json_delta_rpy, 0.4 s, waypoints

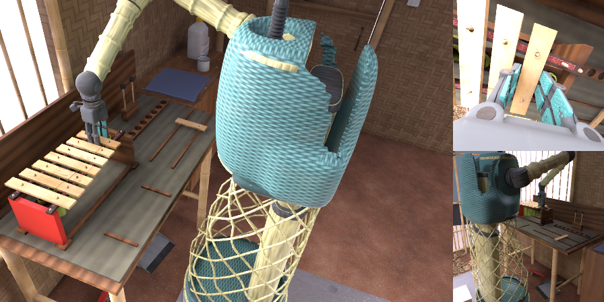R 646 95 215, 0 -1 -100, -5 -100 1, 39. Base. Camera -58 1007 1084, 16 -75 -64, -95 -28 10

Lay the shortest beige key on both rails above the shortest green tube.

{"arm": {"position": {"x": -6.7, "y": -13.8, "z": 44.6}, "rotation": {"roll": 0.0, "pitch": -0.1, "yaw": 0.0}}}
